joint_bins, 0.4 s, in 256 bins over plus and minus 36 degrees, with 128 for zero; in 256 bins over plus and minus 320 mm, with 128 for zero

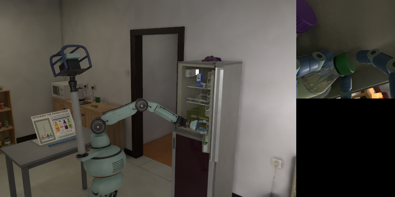R joints 130 65 62 61 -40 16, -689 -563 1110, -96 -25 -10, -27 83 49, 40, tips 0 -29 146, 23 13 146, -24 15 146. Torso joints 290. Base. Camera -1555 1153 1761, 64 -74 -21, -75 -66 0

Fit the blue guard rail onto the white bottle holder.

125 120 143 124 123 136 76 128 129 128 128 128 128 128 128 128 128 128 128 128
